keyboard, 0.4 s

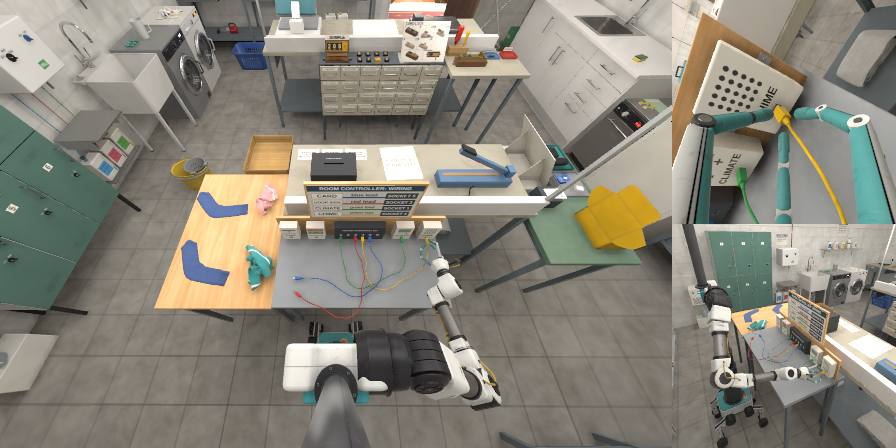R 496 1111 507, 0 41 91, -1 91 -41, 31, tips 0 -22 199, 19 11 199, -19 11 199. Base. Head 0 60. Camera 2019, 0 87 50, 100 1 0

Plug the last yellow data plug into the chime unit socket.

> d1 f4 s4 x6 thumb 0 2 0 index -1 0 0 middle 2 0 0
